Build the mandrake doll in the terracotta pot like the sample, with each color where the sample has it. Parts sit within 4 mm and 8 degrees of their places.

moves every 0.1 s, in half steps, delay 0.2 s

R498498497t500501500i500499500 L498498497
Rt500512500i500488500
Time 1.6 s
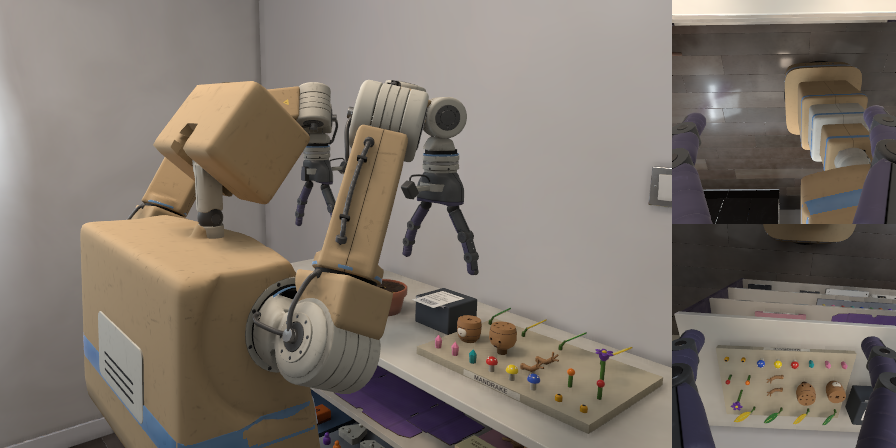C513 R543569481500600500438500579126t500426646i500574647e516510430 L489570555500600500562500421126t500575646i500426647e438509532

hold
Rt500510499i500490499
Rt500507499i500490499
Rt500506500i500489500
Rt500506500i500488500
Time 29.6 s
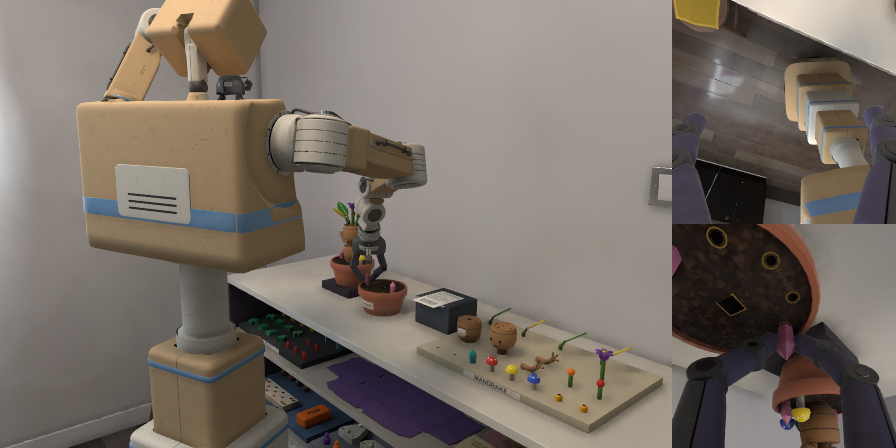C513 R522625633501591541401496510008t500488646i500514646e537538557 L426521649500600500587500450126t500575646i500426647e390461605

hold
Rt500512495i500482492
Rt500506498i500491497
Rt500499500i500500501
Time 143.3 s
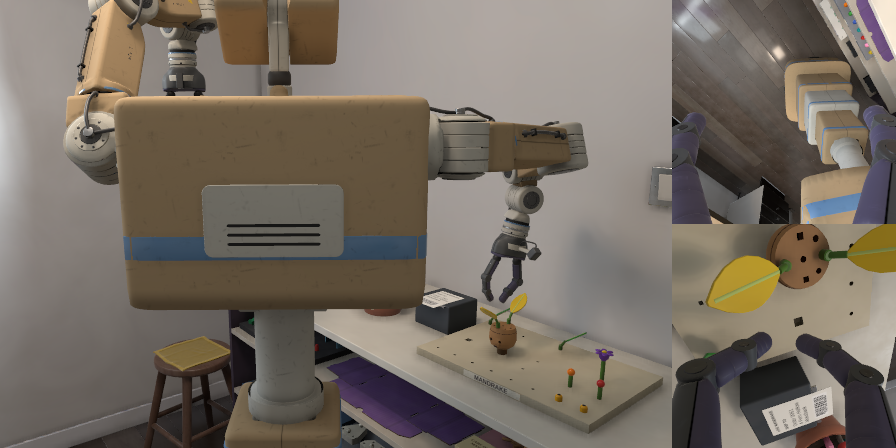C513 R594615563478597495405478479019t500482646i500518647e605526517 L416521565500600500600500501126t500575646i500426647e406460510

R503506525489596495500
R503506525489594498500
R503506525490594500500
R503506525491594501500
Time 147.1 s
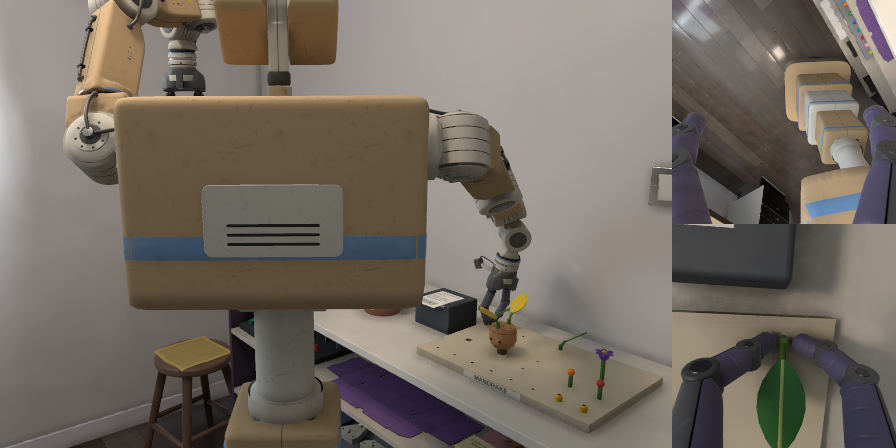C513 R598639588486597518579500561011t500486646i500514647e580546531 L416521565500600500600500501126t500575646i500426647e406460510

Rt500499500i500494499
Rt500502499i500495498
R495490493t500506497i500491496
R494484492t500508497i500490496
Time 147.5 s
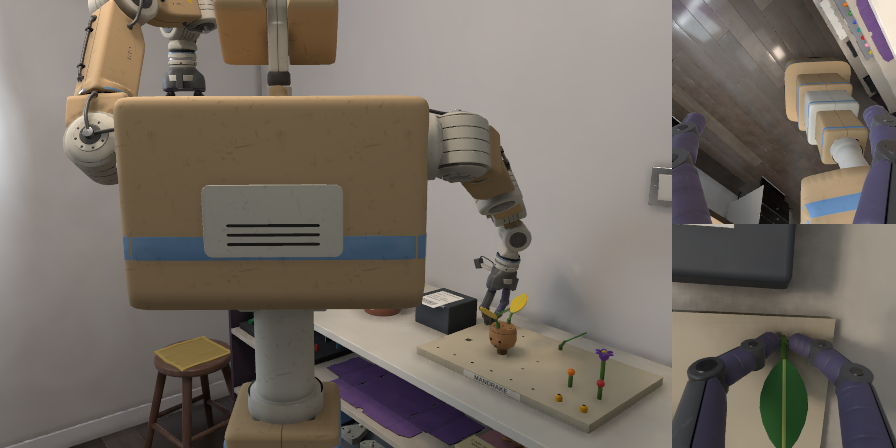C513 R598638588486597518579500561006t500488646i500511647e580546531 L416521565500600500600500501126t500575646i500426647e406460510

R495470493t500507498i500492497e522480497
R494458492499496498500t500504499i500495498e546466485
R493446483500478493500t500503499e567460470
R492444471502456489500i500495498
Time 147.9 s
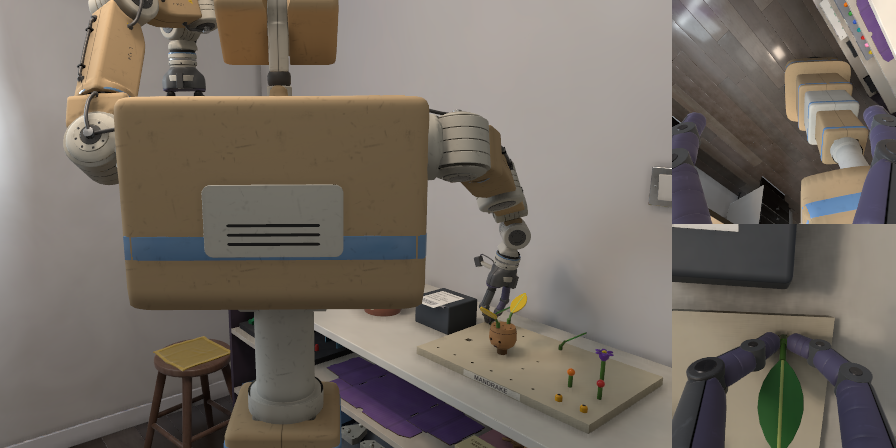C513 R598635588486597518579500562004t500489646i500510647e586542530 L416521565500600500600500501126t500575646i500426647e406460510

R490452465501434484500
R486464463500418483500
R485472464497412482500t500505498i500493497
R486474463497408482500t500504498i500494497
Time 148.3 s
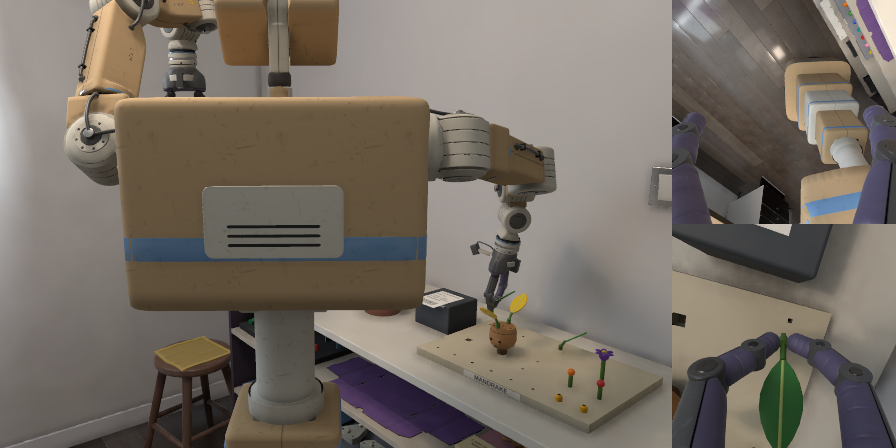C513 R598626584489598515558494581004t500489646i500510647e596536524 L417521565500600500600500501126t500575646i500426647e406461510

R488476462496408483500i500493497
R489476461495408486500t500505498
R489476461494410487500t500506498i500492497e503472498
R489478464492408489500i500491496e498474501
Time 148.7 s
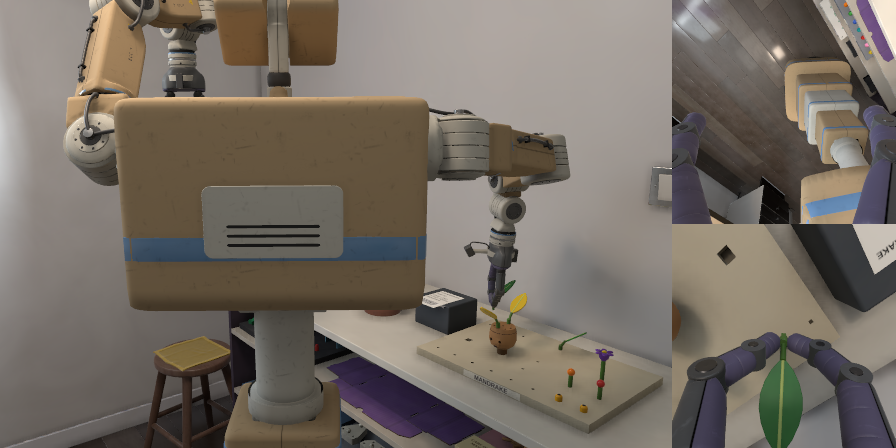C513 R595621576495600507487492599004t500489646i500510646e601529520 L416521565500600500600500501126t500575646i500426647e406461510

R489478464490410490500e496474505
R489478461489410491500
R491478463488410494500t500506497
R491480463487410495500
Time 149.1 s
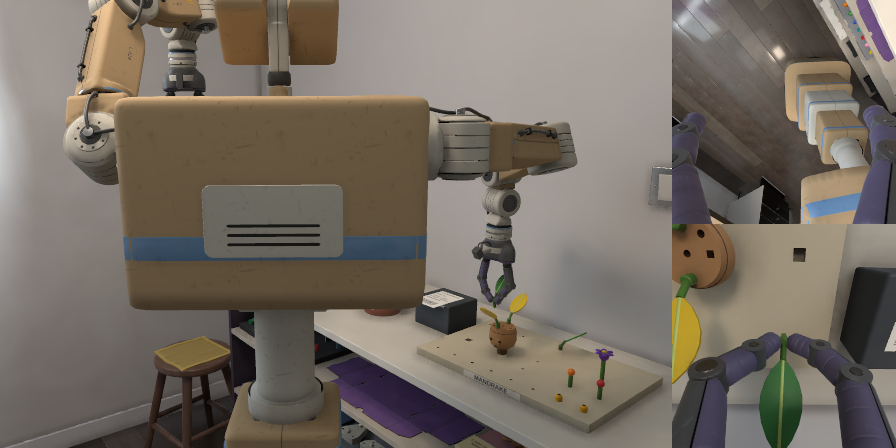C513 R594618569500600501435499576004t500489646i500510646e602525520 L416521565500600500600500501126t500575646i500426647e406460510

R489480464486410498500e492476506
R488478462484408499500e491468509
R489480461484408499500e489470508
R488482459483410500500
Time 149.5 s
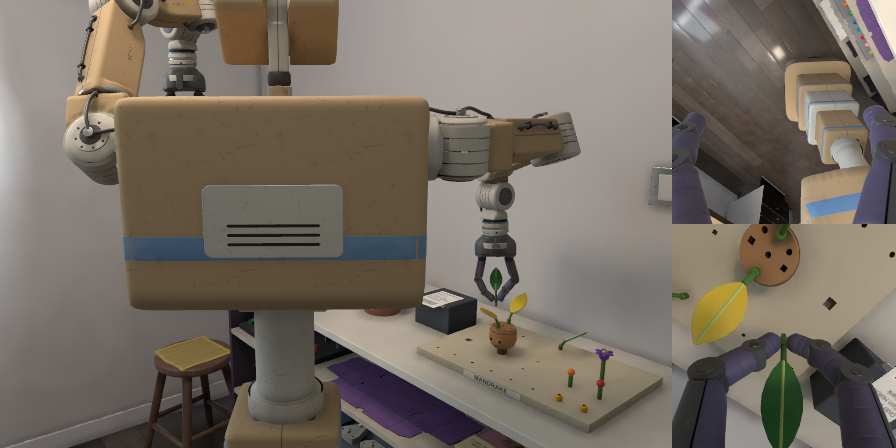C513 R592613561506600494401507512003t500490645i500510646e602518520 L416521565500600500600500501126t500575646i500426647e406460510

R491486460484422502500
R491490463485436503500
R491510467488458501500t500505498i500492497
R493526476493478500500t500503499i500496498
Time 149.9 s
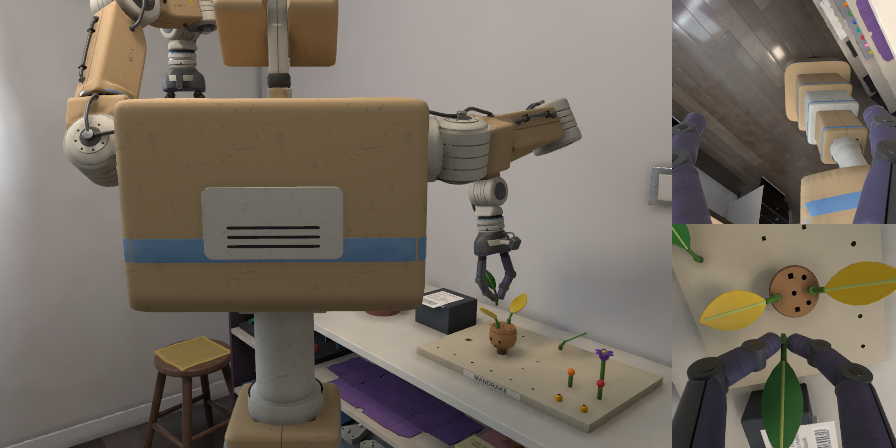C513 R591610553511599488412504452003t500490645i500510646e602515519 L416521565500600500600500501126t500575646i500426647e407461510

R495530486t500502499i500496499
R498524494500498500500
R498512497
R498502497
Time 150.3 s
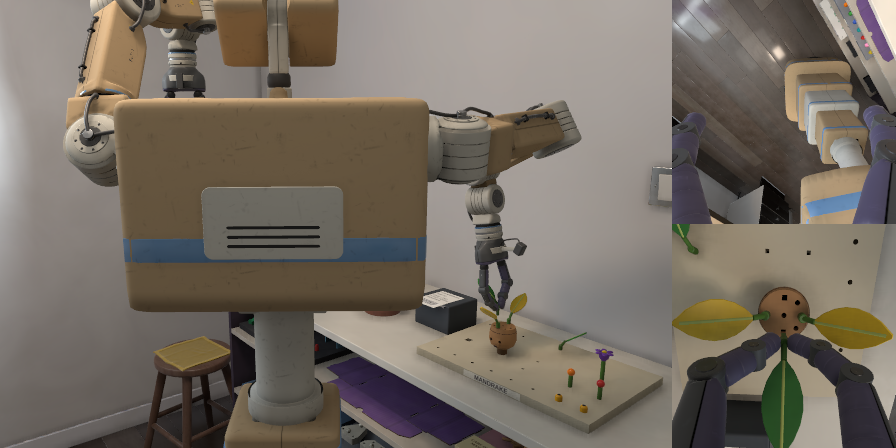C513 R590615549513598485421501439004t500489645i500510646e602517520 L416521565500600500600500501126t500575646i500426647e407461510

hold
hold
R497500500501502502500
R498504501502502506500
R500506500503502510500
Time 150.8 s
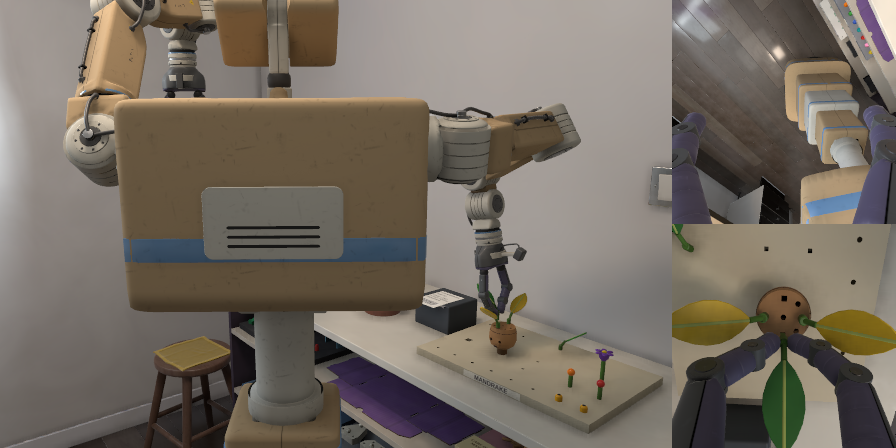C513 R590617549513598485421501439005t500489645i500510647e602518520 L416521565500600500600500501126t500575646i500426647e407461510

R502504499
R499502498
R496502498
hold
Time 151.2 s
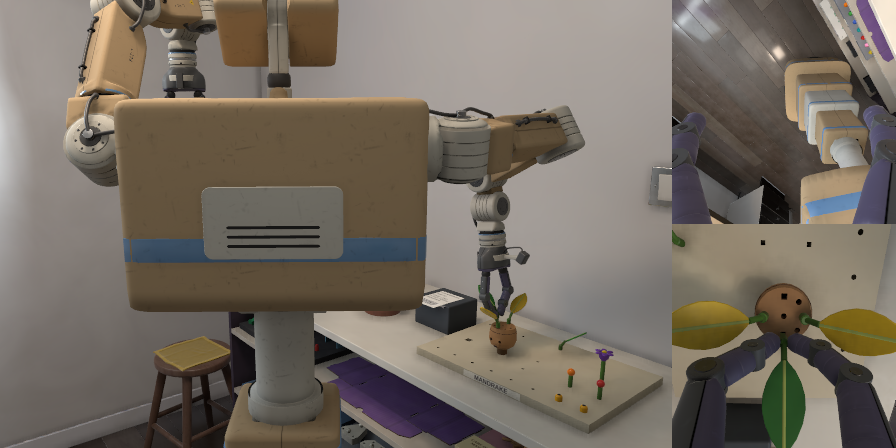C513 R590619549508599486420498440005t500489645i500510647e603519518 L417521565500600500600500501126t500575646i500426647e407461510

R499500498
R499500498
R499500498
R498500497
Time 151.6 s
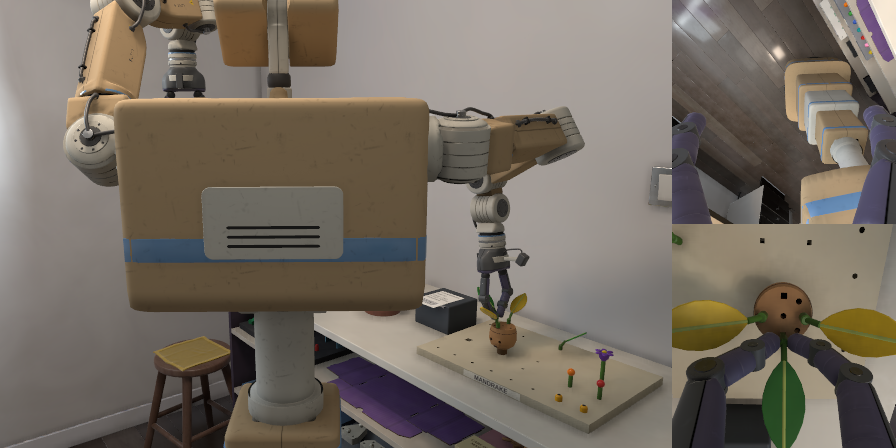C513 R590620549508599486420498440005t500489645i500510647e603520519 L416521565500600500600500501126t500575646i500426647e407461510

R498502497
R498504497
R499506498
R499504498
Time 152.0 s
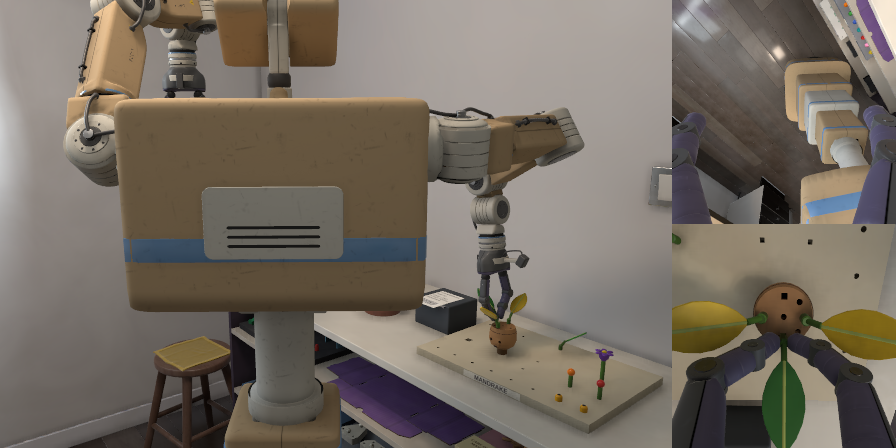C513 R590621549508599486420498440005t500489645i500510647e603520519 L416521565500600500600500501126t500575646i500426647e407461510

hold
R496498498
hold
hold
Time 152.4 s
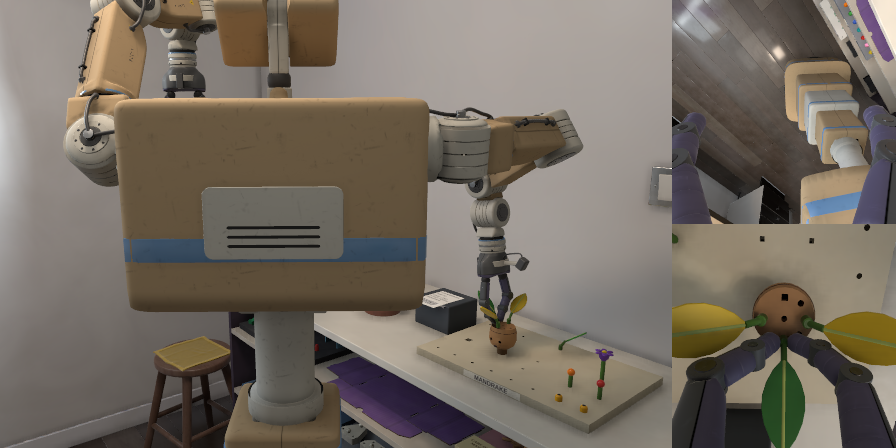C513 R590622549508599486420498440005t500489645i500510647e603521519 L416521565500600500600500501126t500575646i500426647e407461510

hold
R499496498t500502500i500497499
R499494498t500501500i500499500
Rt500498500i500502500
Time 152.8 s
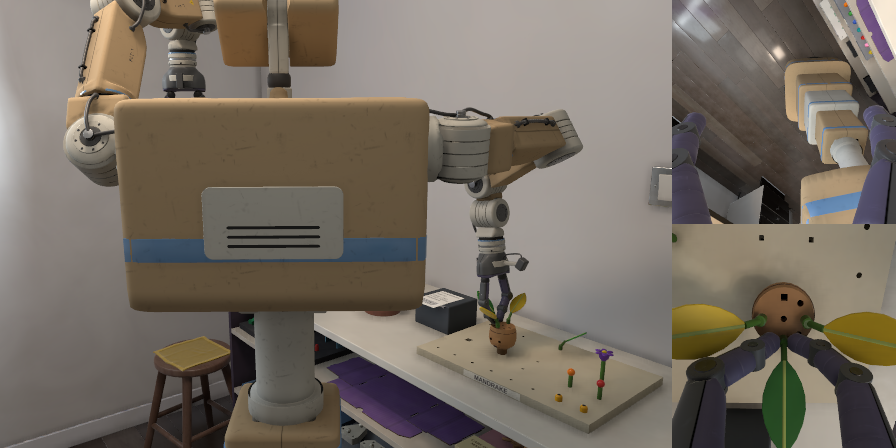C513 R590622549508599486420498440005t500489646i500510647e603521519 L416521565500600500600500501126t500575646i500426647e407461510

Rt500496500i500504500
Rt500493500i500507500
R498494497t500496500i500506500
R498478497t500498500
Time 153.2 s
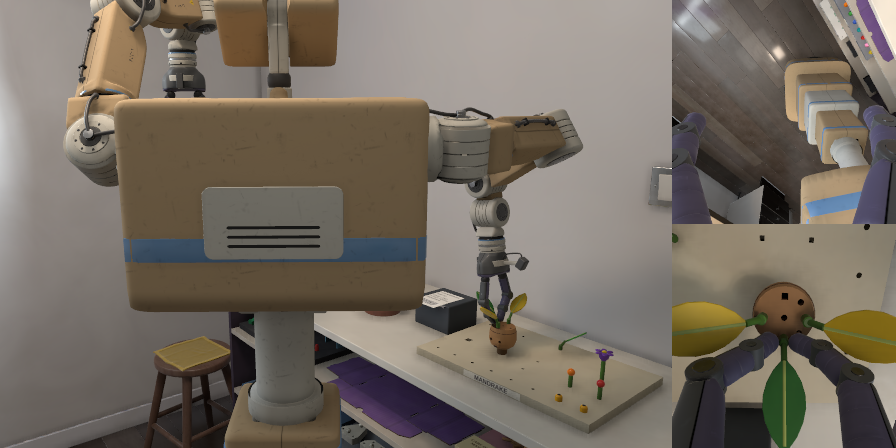C513 R590622549508599486420498440011t500486646i500513647e603521519 L416521565500600500600500501126t500575646i500426647e407461510

R500460497502502499500
R508446497502510499500
R518444497503524498500
R532454497508550497500e517480476
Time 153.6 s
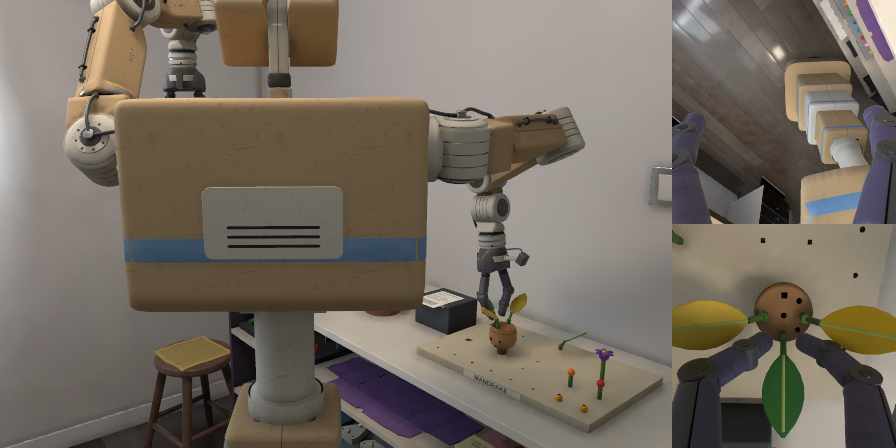C513 R590618549508599487420499440019t500482646i500518647e604519518 L416521565500600500600500501126t500575646i500426647e407461510

R540470498512574496500
R545480498513590498500
R544486496512592499500
R542488497513592501500
